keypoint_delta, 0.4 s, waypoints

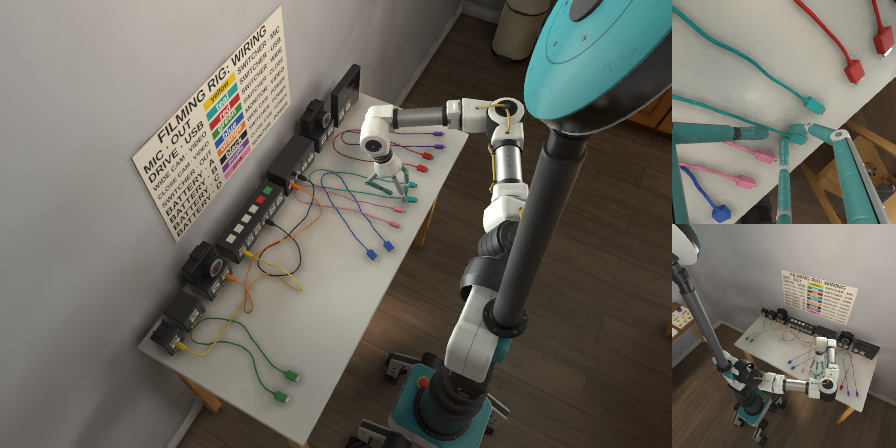R 220 1355 954, 37 93 -7, 91 -38 -16, 23, tips 0 -29 167, 11 7 200, -11 7 199. Base. Camera 1367, 0 85 53, 100 0 0

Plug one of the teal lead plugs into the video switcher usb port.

R501501498500500501500500501t500500500i500500500m500500500 B500500500
